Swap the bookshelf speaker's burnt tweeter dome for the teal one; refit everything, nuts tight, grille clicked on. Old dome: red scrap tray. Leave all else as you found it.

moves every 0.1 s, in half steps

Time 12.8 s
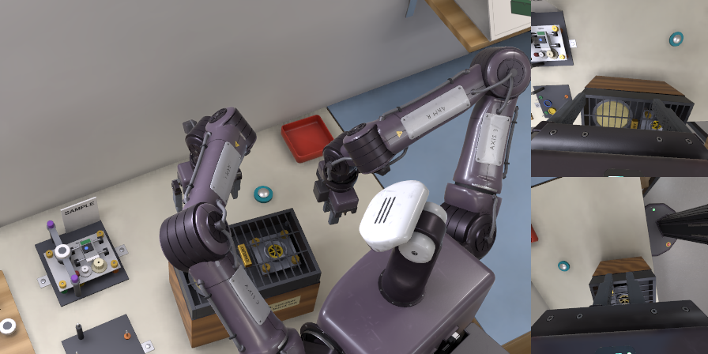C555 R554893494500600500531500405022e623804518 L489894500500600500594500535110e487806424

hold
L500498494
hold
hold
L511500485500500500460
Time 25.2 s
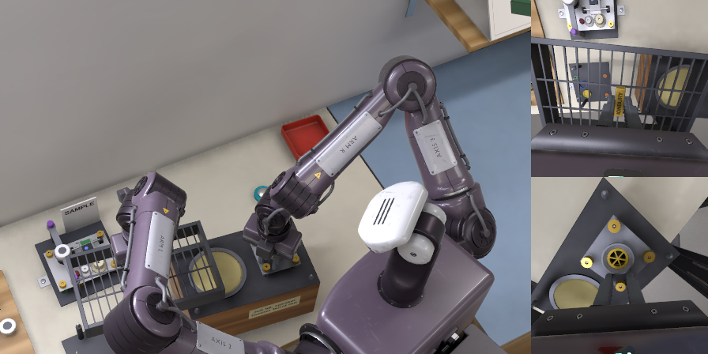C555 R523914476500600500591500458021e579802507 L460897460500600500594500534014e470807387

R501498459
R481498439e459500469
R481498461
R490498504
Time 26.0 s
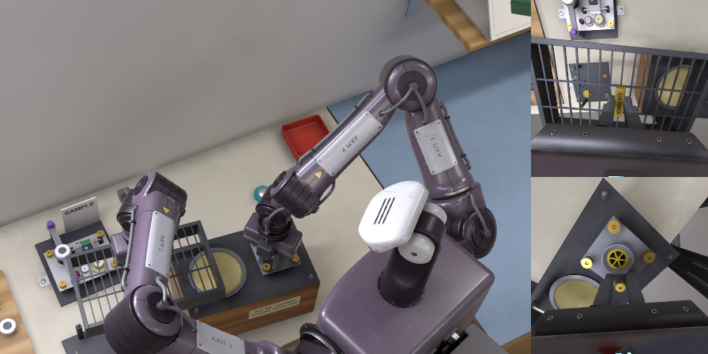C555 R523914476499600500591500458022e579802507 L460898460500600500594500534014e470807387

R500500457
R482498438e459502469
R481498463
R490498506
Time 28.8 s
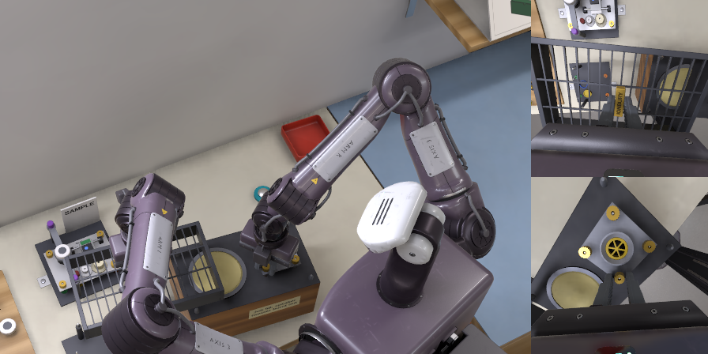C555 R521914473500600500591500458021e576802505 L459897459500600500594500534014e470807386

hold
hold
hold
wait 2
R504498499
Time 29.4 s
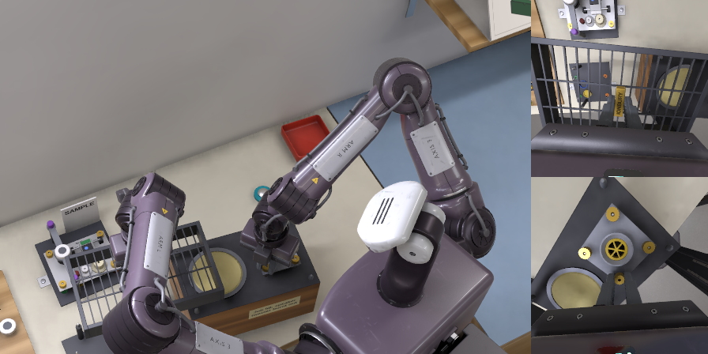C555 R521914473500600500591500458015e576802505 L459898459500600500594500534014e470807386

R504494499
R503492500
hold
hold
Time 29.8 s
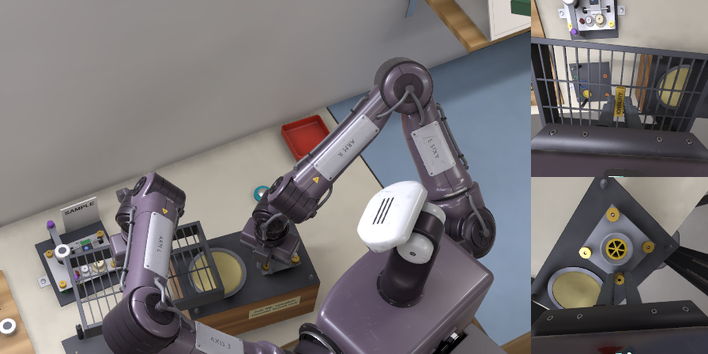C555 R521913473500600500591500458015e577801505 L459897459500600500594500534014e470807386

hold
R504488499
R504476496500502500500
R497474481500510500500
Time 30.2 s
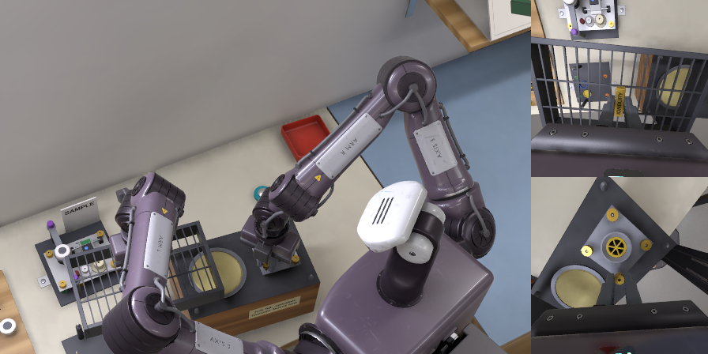C555 R521910472500600500590500456015e578800505 L459898459500600500594500534014e470807386

R489480464500518500500
R487498458500522500500e470504481
R488518462500520500500
R493542477500512500500
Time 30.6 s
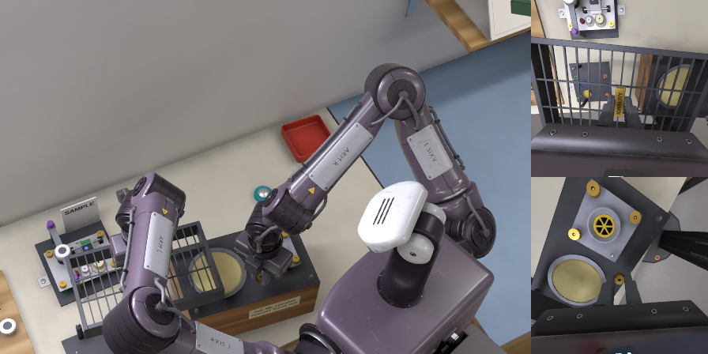C555 R518912464500600500583500444015e572801501 L459897459500600500594500534014e470807387

R500556494
R506546500
R506528500499500501510
hold
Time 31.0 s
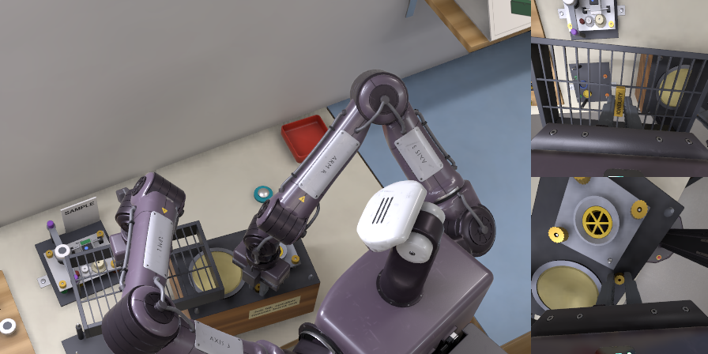C555 R518920464501600499582499443015e567807502 L459898459500600500594500534014e470807387

hold
hold
hold
R503500500
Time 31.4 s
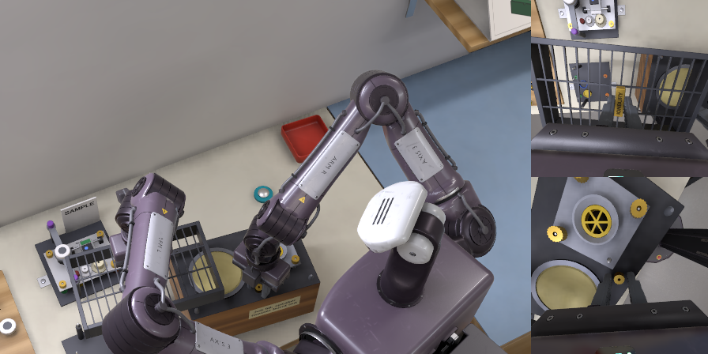C555 R518921464500600500582499443025e567807502 L459898459500600500594500534014e470807386

hold
hold
hold
hold
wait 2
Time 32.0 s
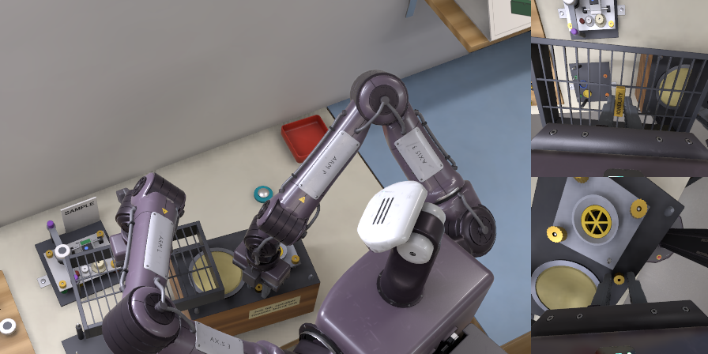C555 R518921464500600500582499443025e566807502 L459898459500600500594500534014e470807387

R503484500
R504466502
R505446503e529472493
R509438508500502500496
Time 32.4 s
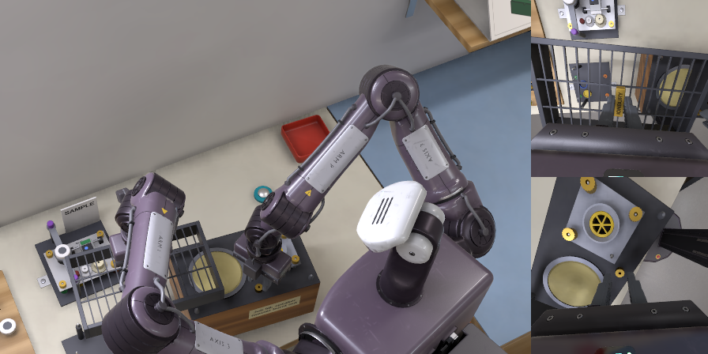C555 R518912464500600500582500443025e571803502 L459898459500600500594500534014e470807387

R516454524501516501500
R523480544500530500500
R526496557500536500500
R529500563500538500500
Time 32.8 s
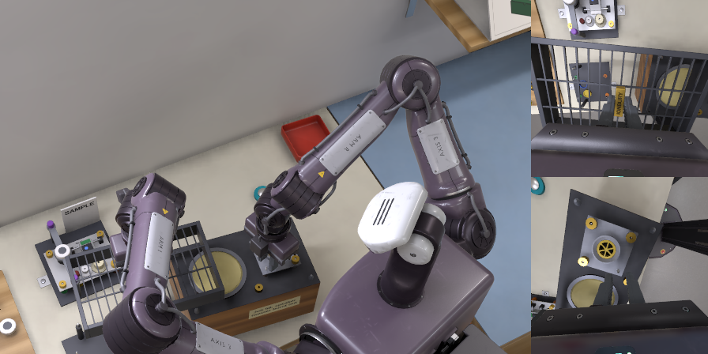C555 R522908474500600500567500426021e580801507 L459897459500600500594500534014e470807387

R529500560500536500500e538504528
R531500558501536499500
R531498558501538499500
R529498557500536500500
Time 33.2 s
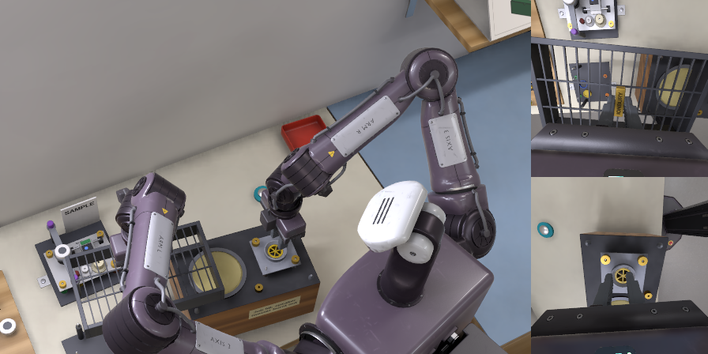C555 R528908488500600500543500410021e589803514 L459897459500600500594500534014e470807386

R524498548500530500500
R518500535500522500500
R510500518
hold
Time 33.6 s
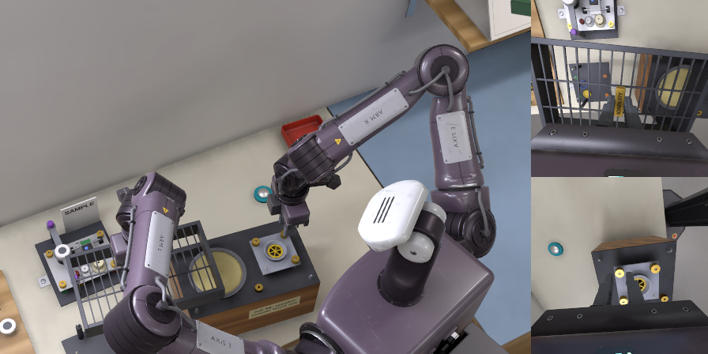C555 R531908494500600499531499405021e596804518 L459897459500600500594500534014e470807386

hold
hold
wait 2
R501498499
hold
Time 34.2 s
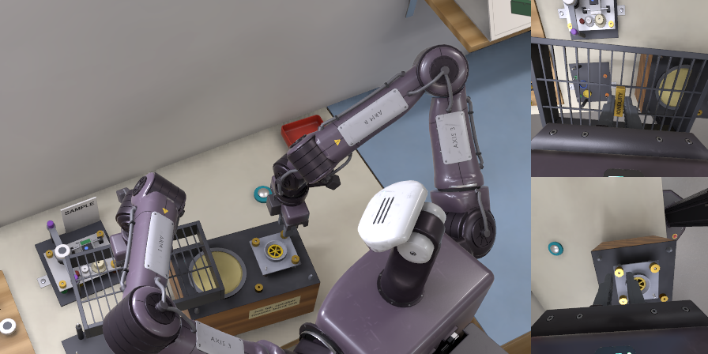C555 R531908494500600500531500405021e595804517 L459897459500600500594500534014e470807386

hold
hold
R503512500500502500500e490502498
R503524500
R503526500
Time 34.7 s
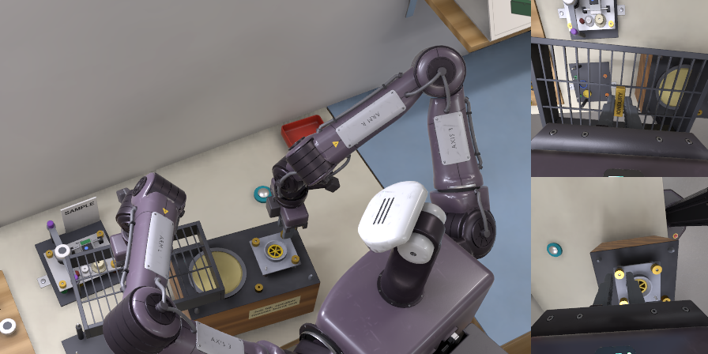C555 R531911494500600500530500405021e594805517 L459897459500600500594500534014e470807386

R504524499
R504516499
hold
hold
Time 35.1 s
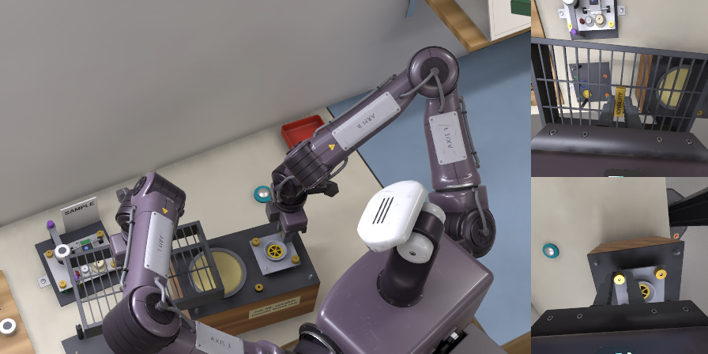C555 R531914494500600499530499405021e592807518 L459898459500600500594500534014e470807386

R501498499501500501479
R501498499
hold
hold
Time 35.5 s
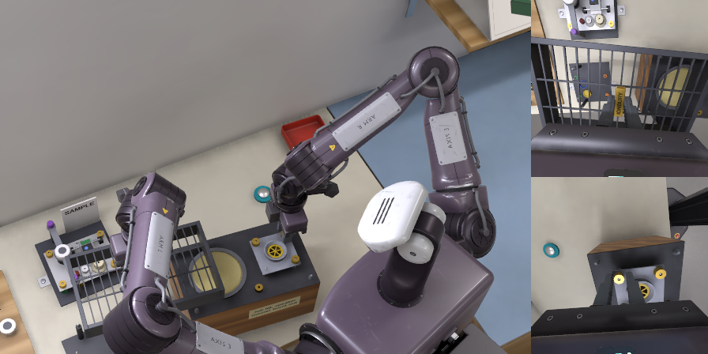C555 R531914494500600500530500405021e592807518 L459897459500600500594500534014e470807386

hold
R504498499
hold
hold
R504498499500454500500
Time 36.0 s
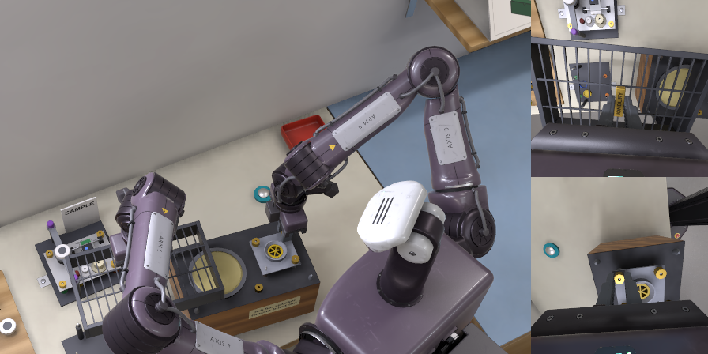C555 R531914494500600500530500405015e592807518 L459898459500600500594500534014e470807386

R504498499500408500500e494482484
R504498499500394500500
R504498499500400500510e496500498
R503498500500438500506
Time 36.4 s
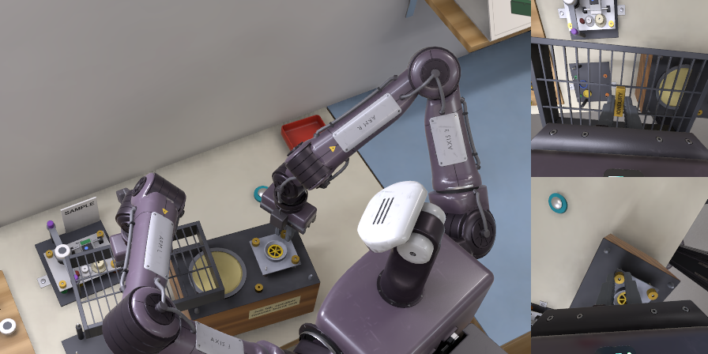C555 R531914494500600500586500450015e592804516 L459898459500600500594500534014e470807386

R503498500500480500500
hold
hold
R503498500500500500500
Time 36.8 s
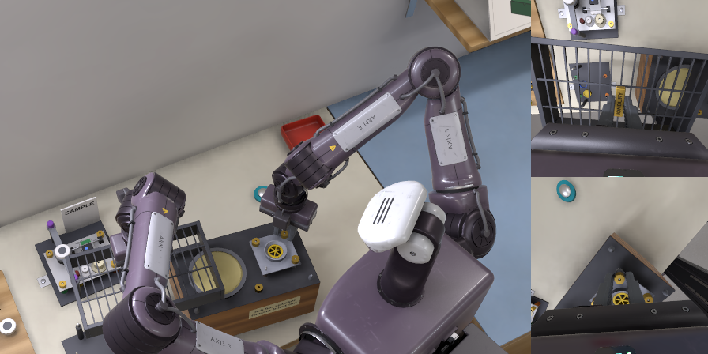C555 R531914494500600500591500458021e592804516 L459897459500600500594500534014e470807386

R503500497
R495500488
R491498487
R505498517e505510512
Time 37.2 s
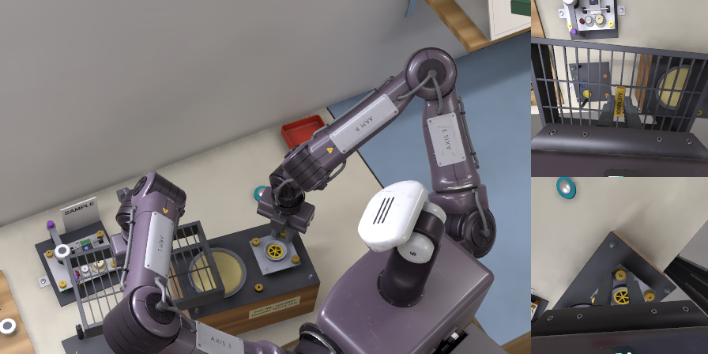C555 R530914493500600500591500458021e590804516 L459897459500600500594500534014e470807386

R520498546e532524530
R524498530e527520524 L504496502
R517500493
R502500460
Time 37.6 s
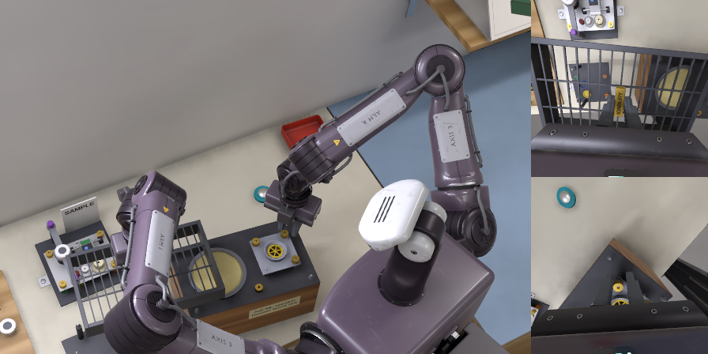C555 R533914496500600500591500457022e595807520 L460897460500600500594500534014e470807387

R485498450
R482498465
R486498499
R506498537
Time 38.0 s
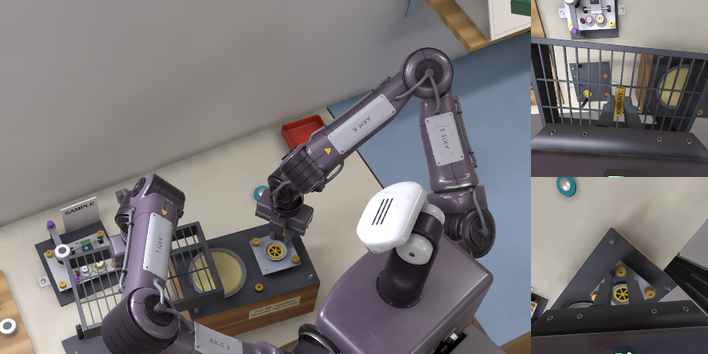C555 R529914492501600500591499458022e590807518 L459897458500600500594500534014e470807386

R525500558e535502512
R525500534
R516500491
R500498457
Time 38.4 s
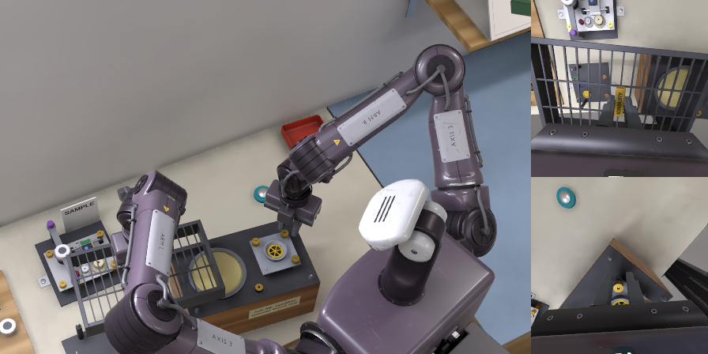C555 R533914496500600500591500458022e595807520 L460898460500600500594500534014e470807387

R485498447
R481498466
R487498501
R506498537
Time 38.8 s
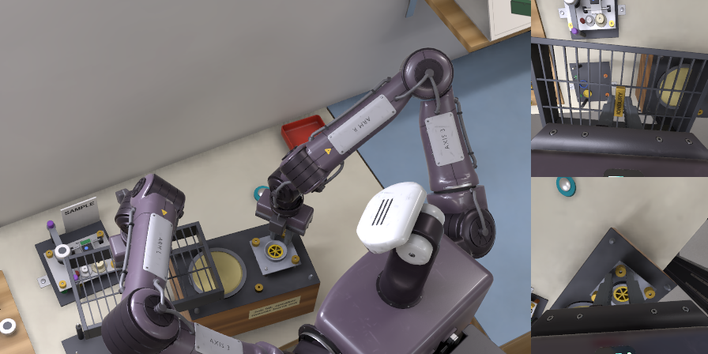C555 R529914492500600500591500458022e590808518 L459897458500600500594500534014e470807386

R525500558e533500510
R525500534
R516500491
R500498457
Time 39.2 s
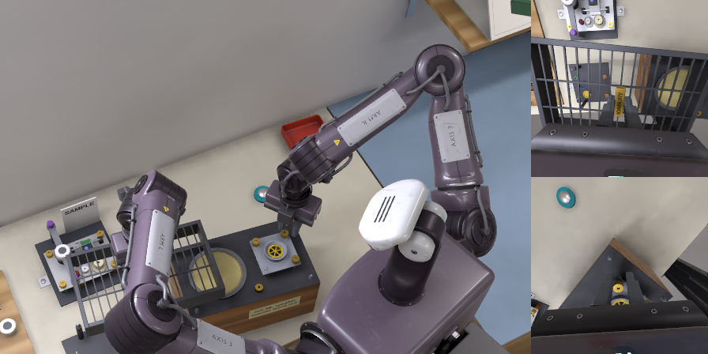C555 R533914496500600500590500457022e595807520 L460898460500600500594500534014e470807387

R483498448
R482498468
R487498501
R505498539
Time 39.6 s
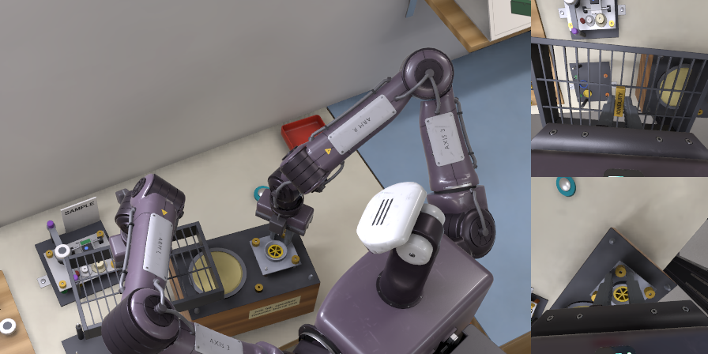C555 R529914492501600500591499458022e590807518 L459897458500600500594500534014e470807386

R525500558e535500512
R525500534
R516500491
R500498457
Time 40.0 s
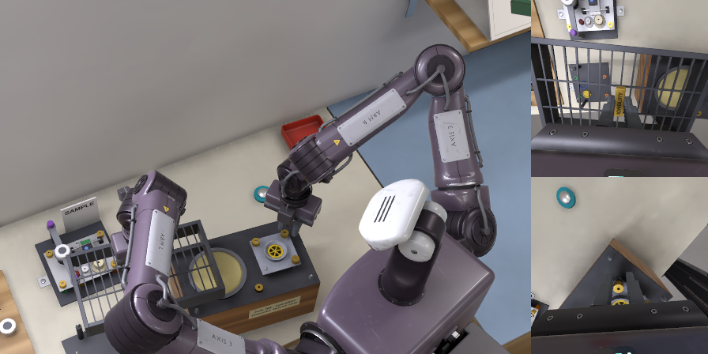C555 R533914497500600500591500458021e595807520 L460898460500600500594500534014e470807387

R483498448
R481498466
R486496502
R506498540
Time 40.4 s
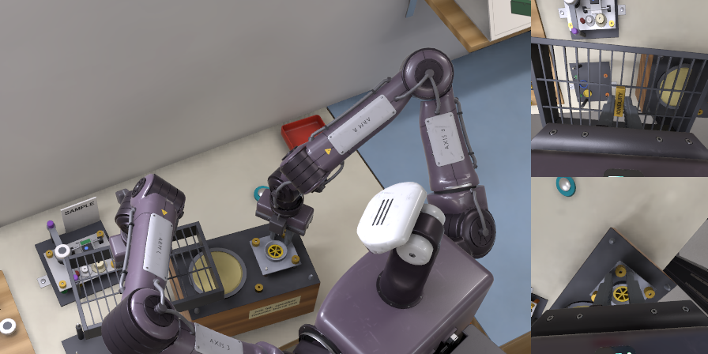C555 R529914492500600500591500458022e590807518 L459897458500600500594500534014e470807386

R525500558
R524500533e527498506
R517500493
R506498471
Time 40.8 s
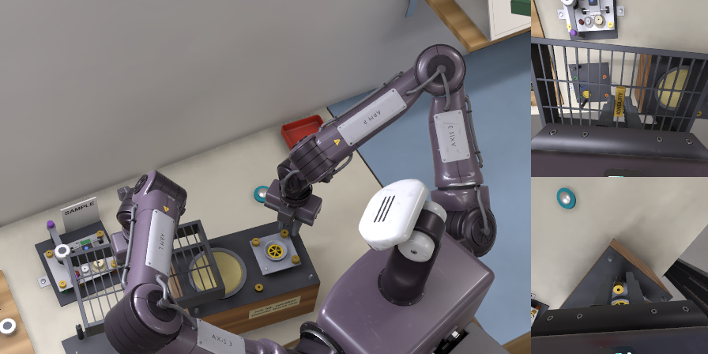C555 R534914497500600500591500458021e595807520 L459898460500600500594500534014e470807387

R496498469
R493498480
R495498497499492499500
R498498504500454500500
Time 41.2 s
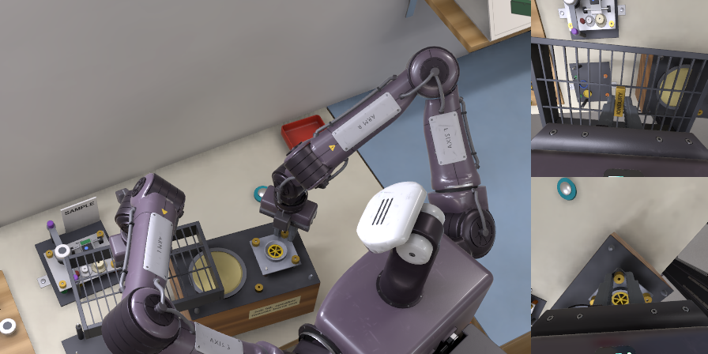C555 R531914494500600500592500460021e593807519 L459897459500600500594500534014e470807386

R503500503500422500500e491486487
R503500500500442500500
hold
hold
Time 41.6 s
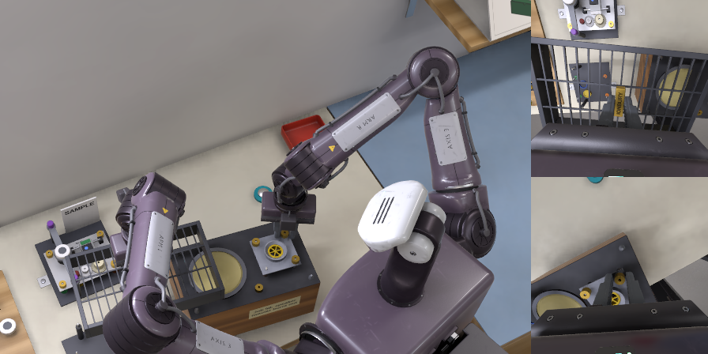C555 R531914494500600500600500498021e592805517 L459898459500600500594500534014e470807387

R503498500500500500479
hold
hold
hold
hold
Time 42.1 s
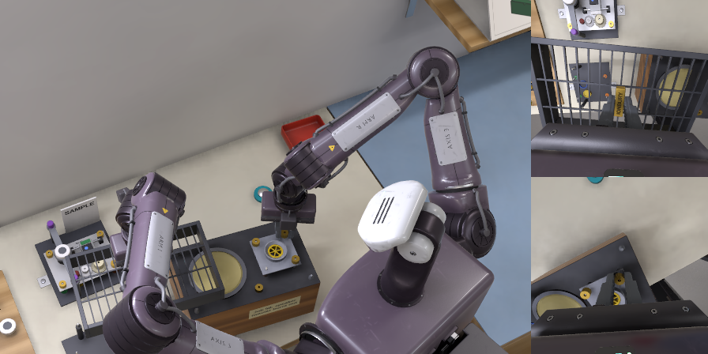C555 R531914494501600500600499498016e592805517 L459898459500600500594500534014e470807387

hold
hold
R503494497
R503492497
hold
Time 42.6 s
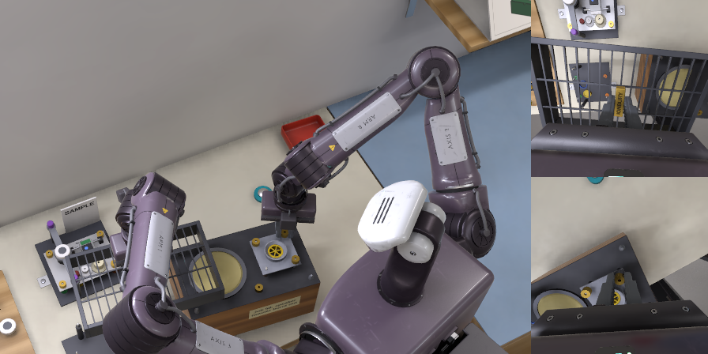C555 R531913494501600500600499498015e592805517 L459897459500600500594500534014e470807387

hold
R503498500
hold
R503496500
R503488497
R501478499
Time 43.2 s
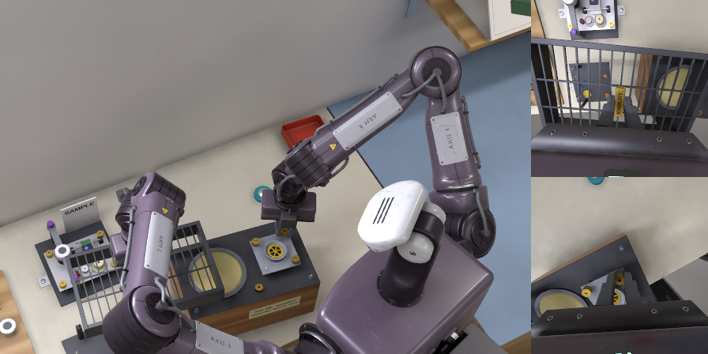C555 R531912494501600500600499498015e593804517 L459898459500600500594500534014e470807387

R496476501500492500500
R488478505500484500500
R480486507500476500500
R474494510499470501500
